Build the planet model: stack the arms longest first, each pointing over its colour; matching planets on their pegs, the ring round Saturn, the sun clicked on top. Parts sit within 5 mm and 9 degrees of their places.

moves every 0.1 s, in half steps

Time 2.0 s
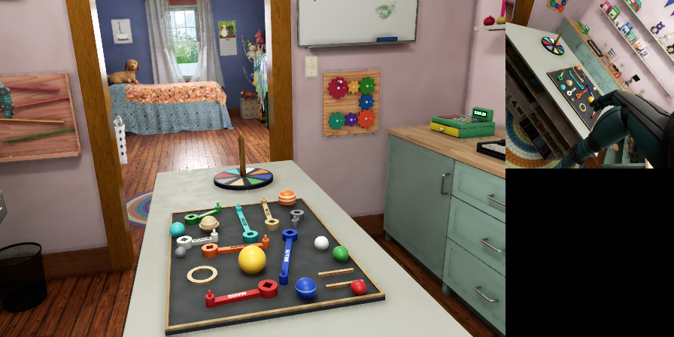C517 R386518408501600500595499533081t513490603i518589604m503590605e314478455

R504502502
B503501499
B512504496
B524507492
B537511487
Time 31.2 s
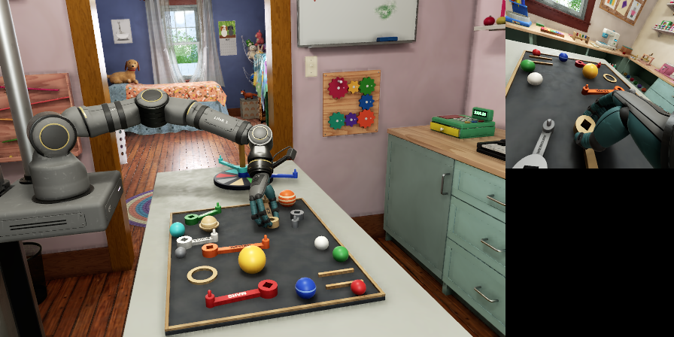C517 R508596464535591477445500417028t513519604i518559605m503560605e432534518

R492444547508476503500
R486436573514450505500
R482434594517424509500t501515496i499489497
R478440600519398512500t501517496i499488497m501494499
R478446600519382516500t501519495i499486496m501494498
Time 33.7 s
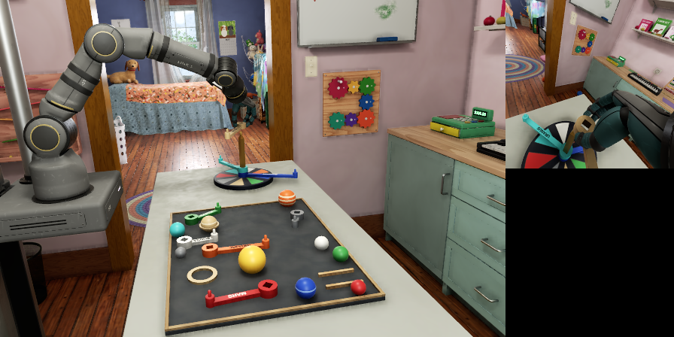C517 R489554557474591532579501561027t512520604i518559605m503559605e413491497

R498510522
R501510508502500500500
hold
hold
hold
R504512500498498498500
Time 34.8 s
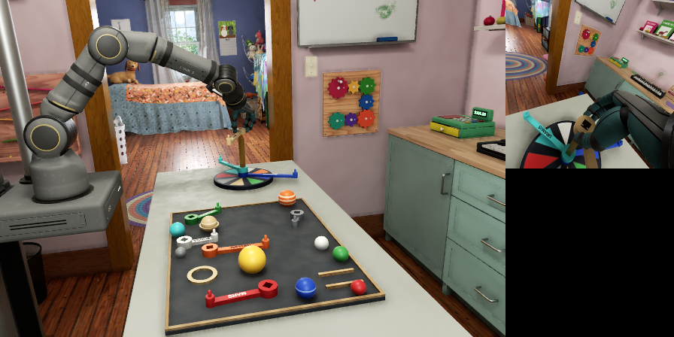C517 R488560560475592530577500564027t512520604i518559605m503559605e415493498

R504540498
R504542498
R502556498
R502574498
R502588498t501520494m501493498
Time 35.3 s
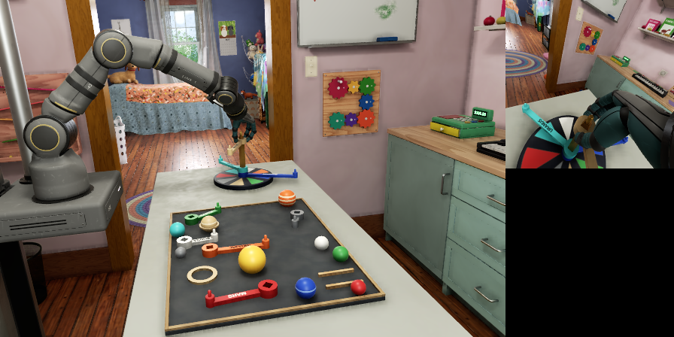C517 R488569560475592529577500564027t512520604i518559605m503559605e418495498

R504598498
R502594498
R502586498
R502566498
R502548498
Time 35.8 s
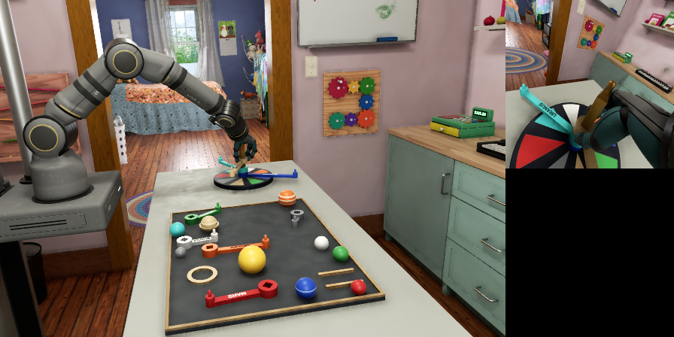C517 R489585560475592529577500564027t512520604i518559605m504560605e424501497

hold
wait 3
Rt501515496i499489497m500495498
Rt500505499i500496499m500498499
R502502498t500499500i500501500m500501500
Rt500499500i500501500m500501500
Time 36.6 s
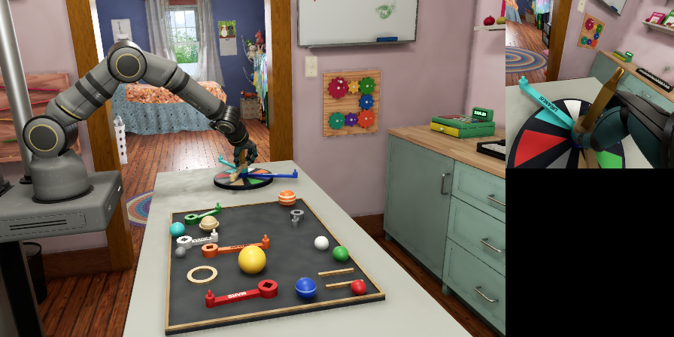C517 R488588560475592529577500564028t512519604i518560605m503560605e425503497

Rt500498500i500501500m500502500
R504500498t500498500i500502500m500502500
R509492493t500494500i500505500m500506500
R515480483t500493500i499507500m500506500
R523462458500502500500i499505500
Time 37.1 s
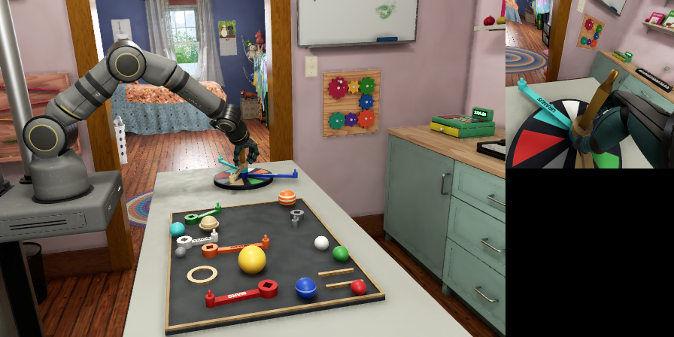C517 R489586559475592529577500564042t512512604i518567605m503567605e425502497

R526448428500506500500e474468482
R523448388500516500500t501499500e461454465
R512456355502530502500e448444452
R500472331502548502500
R489486318502562502500
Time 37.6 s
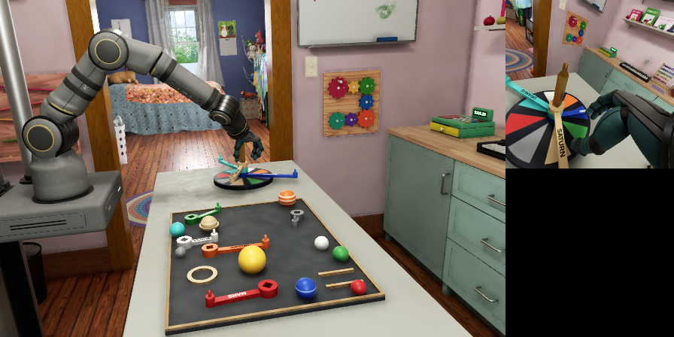C517 R492577537481592534586500551045t513510604i518568605m503568605e418495490

R481498315502572502500
R475506315502576502500
R471514316502578502500
R467518316502578502500
R465522316500578502500
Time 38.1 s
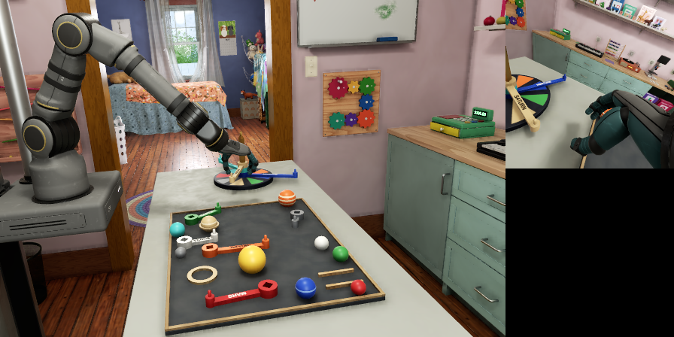C517 R488577507497591541600499509045t513510604i518568605m503568605e405486481

R463524316500580502500
R463524318500580502500
R463526320502580500500
R463526320502580500500
R463528320502578500500
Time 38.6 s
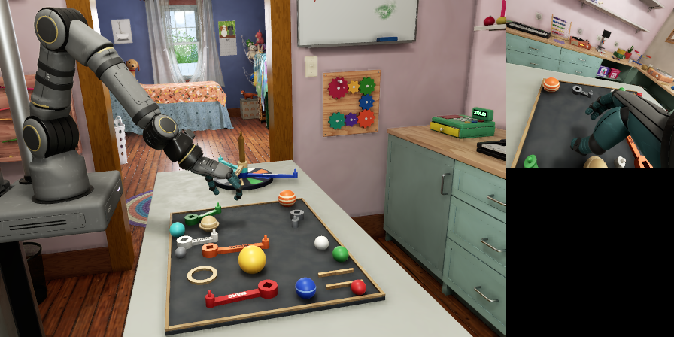C517 R481582470519591537589500455045t513510604i518568605m503568605e398483477

R465530322500570500500
R468532326500558500500
R471532344500540500500
R477532367500526500500
R484532405
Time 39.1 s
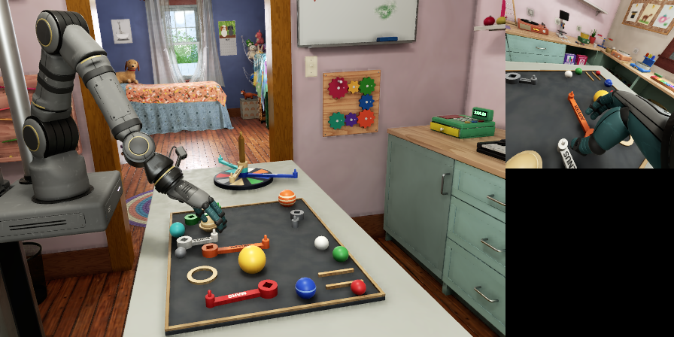C517 R475587440530590530571500429045t513510604i518568605m503568605e401486472

R491530441
R497522468
R501514486
hold
hold
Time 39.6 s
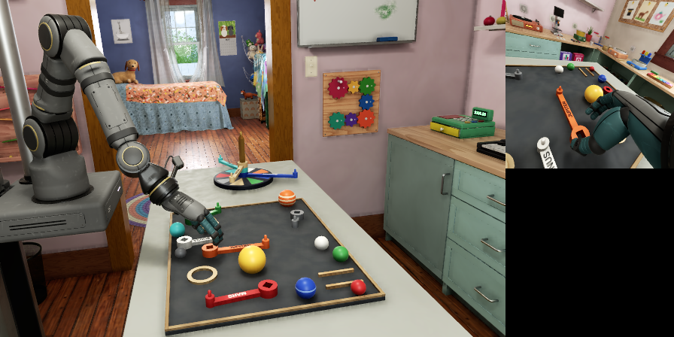C517 R474590435530591530569500428045t513510604i518568605m503568605e403488468

hold
R502510500
R502518500
R502532500
R502544498
R502544498
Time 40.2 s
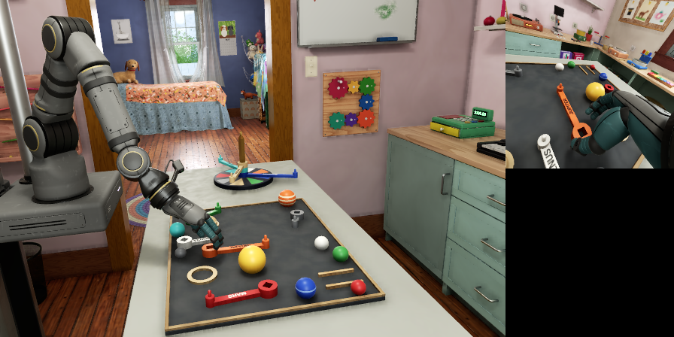C517 R473593435530591530569500428045t513510604i518568605m503568605e405490468

R502538498
R502526498
hold
hold
hold
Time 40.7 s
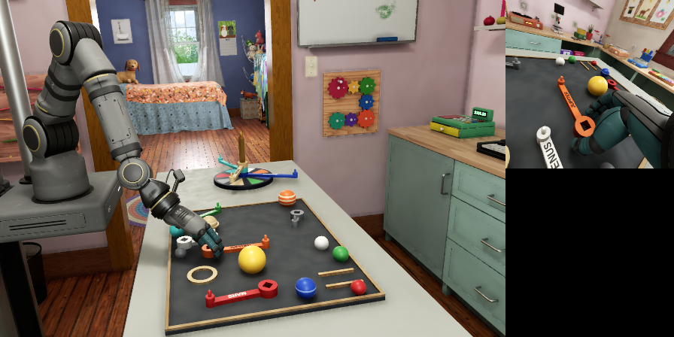C517 R473598435530591529569500428045t513510604i518568605m503568605e409492467

hold
R502504500t500506500i500494500m500494500
Rt500512500i500489500m500489500
Rt500512500i500488500m500488500
Rt500511500i500488500m500488500
Rt500502499i500497499m500499499
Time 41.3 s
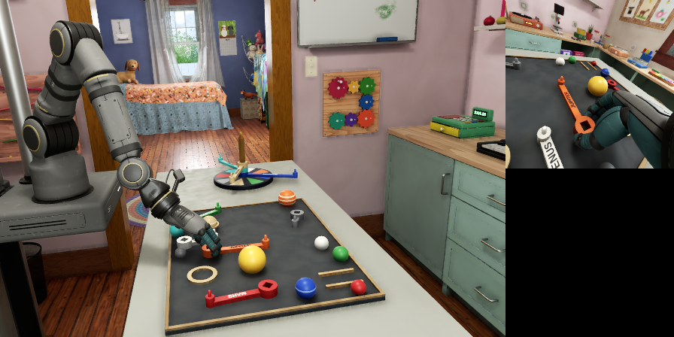C517 R473597435531591529569500428028t513517605i518558606m503559606e409492467

Rt501511497i500494497m500498498
Rt502521494i499490496m500496497
Rt502522494i499488496m500494498
R504496498t501522494i499486496m500493498
R504484498
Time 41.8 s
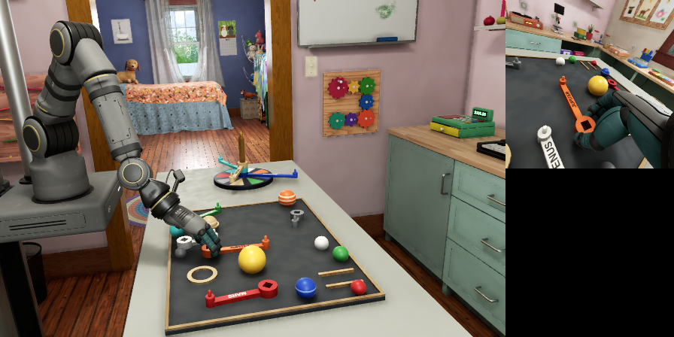C517 R473598435530591529569500428027t513519604i517558605m503559605e409492467

R504470502m501493498
R505458510
R513452531500500502500
R525448562498500504500
R536446599499500508500
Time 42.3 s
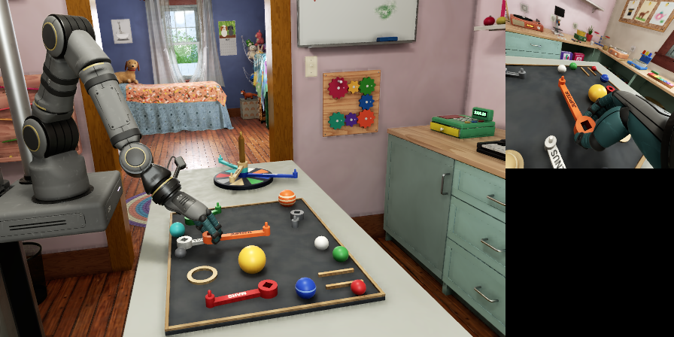C517 R475590439530591529569500428027t513519604i517558605m503559605e404488471

R545446631499498512500
R549446655501496514500
R548446667501492514500
R544448671501490514500e464480555
R540448673501488514500
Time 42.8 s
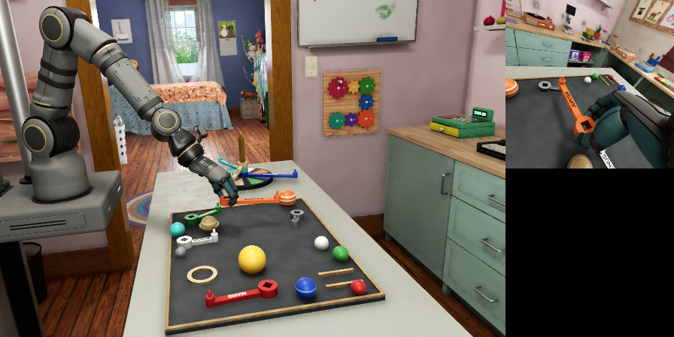C517 R483579466522593530571506430027t513519604i517558605m503559605e398483482

R537450676501486512500
R531450678501484510500
R527448676500482504500
R523448677500478500500
R517448677502476498500
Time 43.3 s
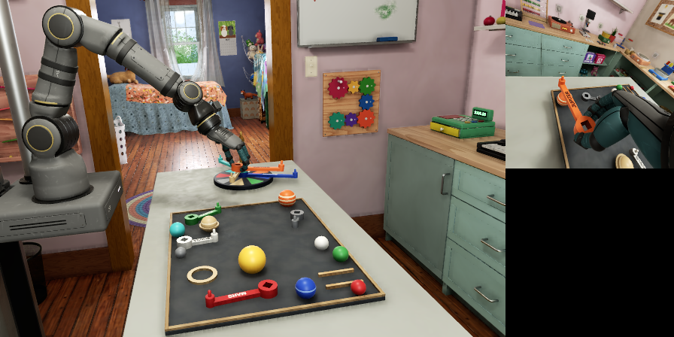C517 R488569499514594531577510437027t513519604i517558605m503559605e396482489

R512450676501474494500
R508450676503472492500
R505450676505470488500
R499450677505472486500
R495454677507474485500
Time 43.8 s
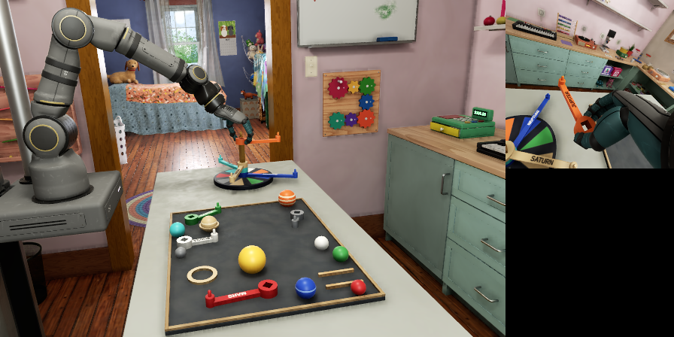C517 R490559532513593535587506452027t513519604i517558605m503559605e397482495

R492460665505478486500
R490472645505482488500
R491486611505488492500e507510538
R494502575
R497512540
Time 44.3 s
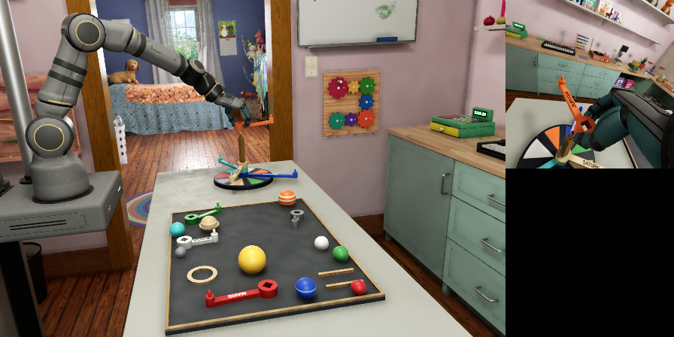C517 R489554557515591538592500462027t513519604i517558605m503559605e400484501

hold
hold
hold
hold
R504516498500498500500
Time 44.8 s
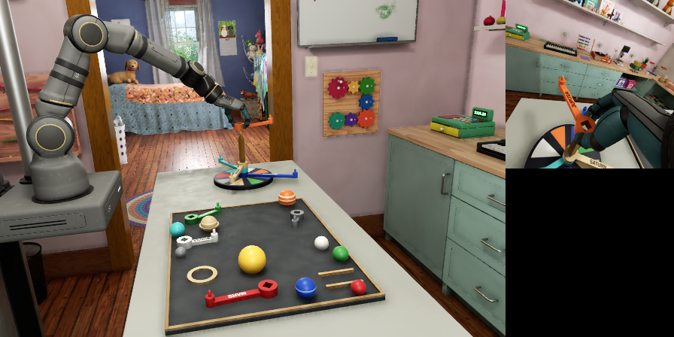C517 R488555561516591539593500462027t513519604i517558605m503559605e400485503

R506528498
R506538498
R504542498500498500500
R504544498
R502542498
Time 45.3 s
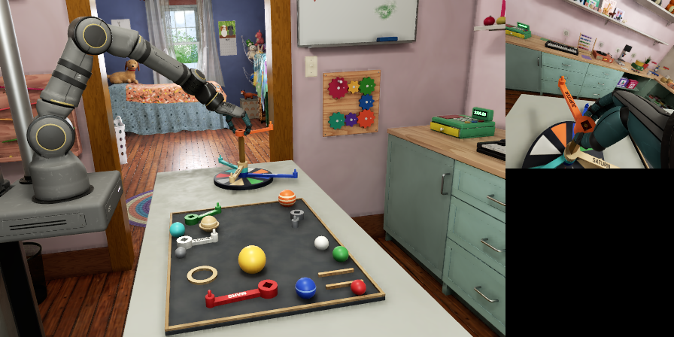C517 R489562560515591539593500463027t513519604i517558605m503559605e402486504

R502546498
R502550500
R502568498
R502584498
R502594498
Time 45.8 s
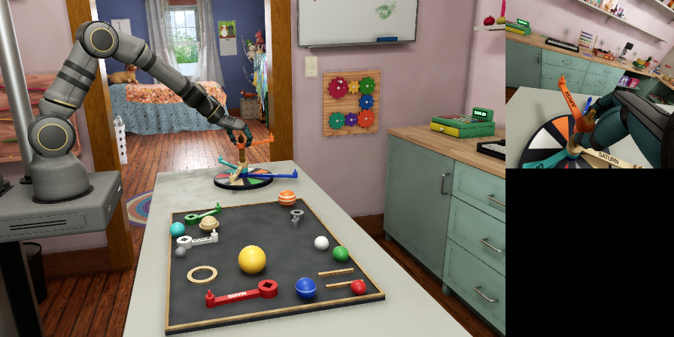C517 R489571560515591539593500464027t513519604i517558605m503559605e405489507

R502590498
R502572498
R502552498
hold
hold
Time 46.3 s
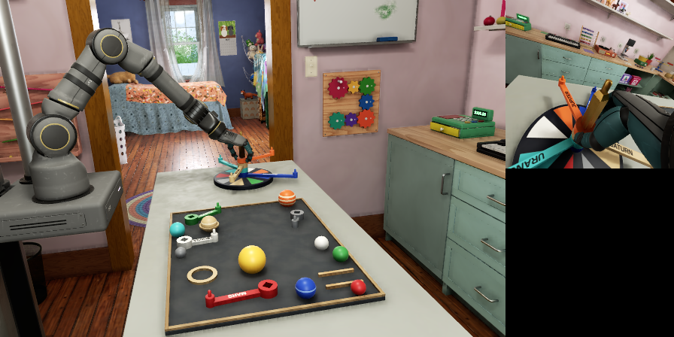C517 R489583560515591539593500464027t513519604i517558605m503559605e408493512

R502508498
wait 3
R502504498t501511497i500493498m500496499
R502502498t499500500i500499500m500499500
Rt500499500i500501500m500501500
Rt500499500i500501500m500502500
Rt500498500i500502500m500502500
R502500498t500498500i500502500m500503500
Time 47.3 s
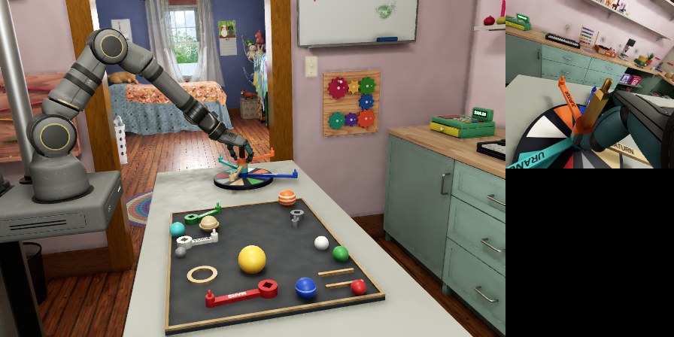C517 R488584560515591539593500464032t513517604i518561605m503562605e409493513

R499494488t500493500i500508500m500507500
R494488476m500506500
R486476457498502500500t500496500i500505500
R483470437496504500500
R485470411494506499500
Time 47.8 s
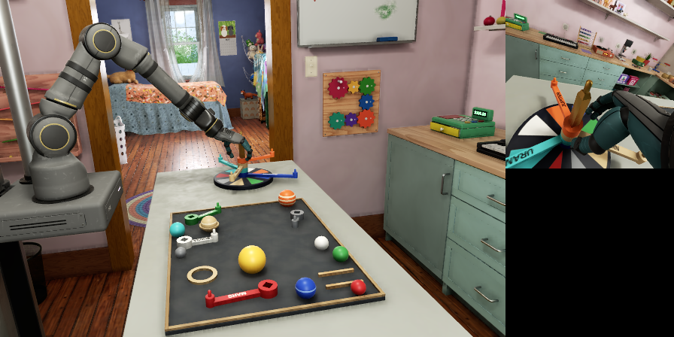C517 R486580554516591538593500463045t513511604i518568605m503568605e406490510

R493476386492506497500
R502486359490508497500
R513492338490510497500
R518498324490512497500
R521502318490514497500
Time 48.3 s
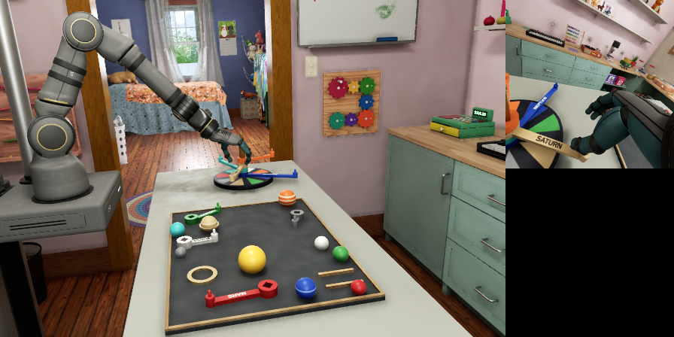C517 R487576527520593532590495458045t513511604i518568605m503568605e400484501

R521506318490514497500
R523510315490512497500
R525512315492512499500
R525512315494510499500
R525512313496508500500
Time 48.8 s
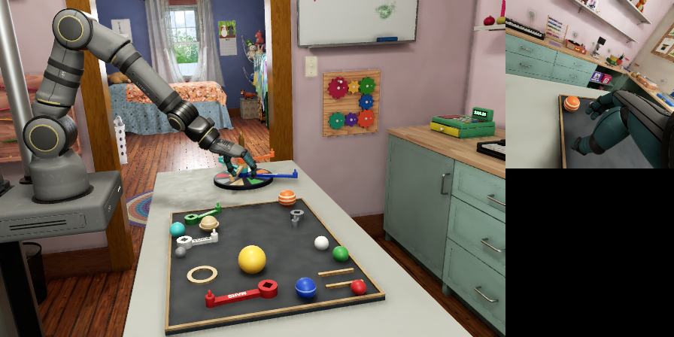C517 R491577494524594525587491451045t513511604i518568605m503568605e400483492

R525510313496508500500
R524510309498506500500
R524510309500504500500
R524508309504502500500
R526506309506502501500
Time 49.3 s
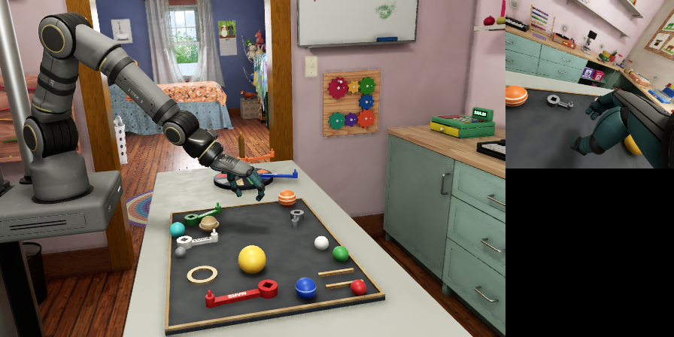C517 R495579460524594525586492449045t513511604i518568605m503568605e403487471

R526504307508500501500
R526504307510500501500
R526508307510498501500
R526510309512498501500
R527518313512496501500
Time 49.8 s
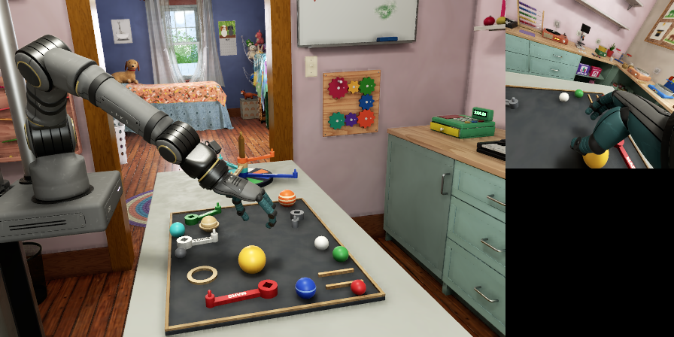C517 R500579425522592531586496450045t513511604i518568605m503568605e401501447

R525526319510496501500
R521540340508496501500
R517550370506498501500
R511554413504498502500
R508552449
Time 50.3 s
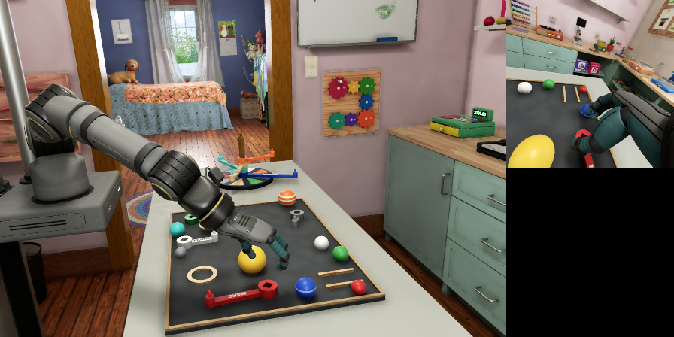C517 R503585401520591537588500452045t513511604i518568605m503568605e407524435

R506538475
hold
hold
hold
hold
R504510498
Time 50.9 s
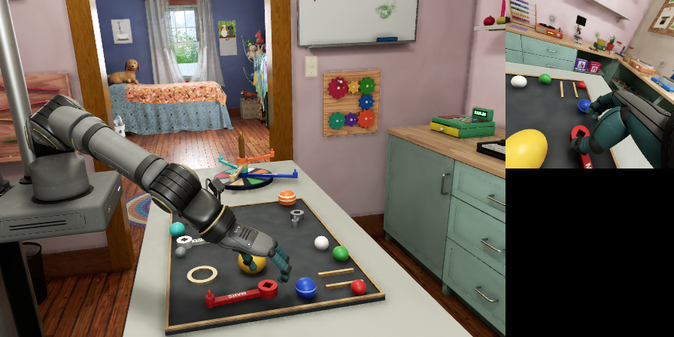C517 R503590398520591537588500452045t513511604i518568605m503568605e409529435

R504518498
R504534498
R504544498
R504546498
R504538498
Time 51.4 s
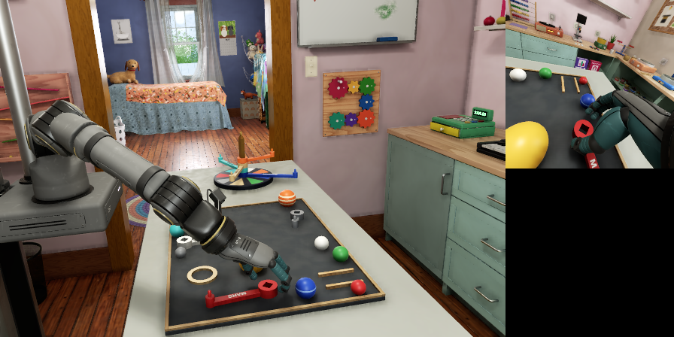C517 R503595398520591537588500452045t513511604i518568605m503568605e409531434

R504526498
hold
hold
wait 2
Rt500507500i500494500m500494500
Rt500512500i500489500m500489500
